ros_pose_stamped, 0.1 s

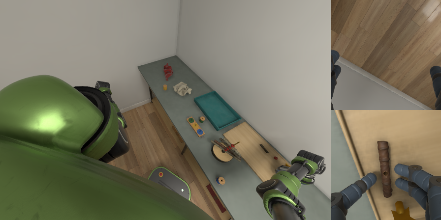R 537 -577 42, 2 3 -100, 61 79 3, 26, tips 0 -22 146, 12 21 146, -12 21 146. L 283 730 93, 0 0 -100, -100 0 0, 126, tips 0 75 145, 12 -74 147, -12 -74 147. Base. Camera 95 39 876, 48 30 -83, 53 -85 0
right_pose: {position: {x: 0.5371, y: -0.5772, z: 0.0421}, orientation: {x: 0.323, y: 0.946, z: 0.016, w: 0.006}}
right_gripper: {position: 0.0259}
right_thumb: {thumb_x: 0.0000, thumb_y: -0.0222, thumb_z: 0.1457}
right_index: {index_x: 0.0115, index_y: 0.0208, index_z: 0.1462}
right_middle: {middle_x: -0.0115, middle_y: 0.0208, middle_z: 0.1463}
left_pose: {position: {x: 0.2831, y: 0.7296, z: 0.0933}, orientation: {x: 0.707, y: -0.707, z: 0.000, w: 0.001}}
left_gripper: {position: 0.1261}
left_thumb: {thumb_x: 0.0000, thumb_y: 0.0752, thumb_z: 0.1454}
left_index: {index_x: 0.0115, index_y: -0.0741, index_z: 0.1465}
left_middle: {middle_x: -0.0115, middle_y: -0.0741, middle_z: 0.1465}
base: {forward: 0.0000, left: 0.0000, turn_left: 0.000}

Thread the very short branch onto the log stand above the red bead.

right_pose: {position: {x: 0.5373, y: -0.5775, z: 0.0292}, orientation: {x: 0.322, y: 0.947, z: 0.016, w: 0.006}}
right_gripper: {position: 0.0246}
right_thumb: {thumb_x: 0.0000, thumb_y: -0.0197, thumb_z: 0.1457}
right_index: {index_x: 0.0115, index_y: 0.0194, index_z: 0.1467}
right_middle: {middle_x: -0.0115, middle_y: 0.0201, middle_z: 0.1463}
left_pose: {position: {x: 0.2833, y: 0.7295, z: 0.0933}, orientation: {x: 0.707, y: -0.707, z: 0.000, w: 0.001}}
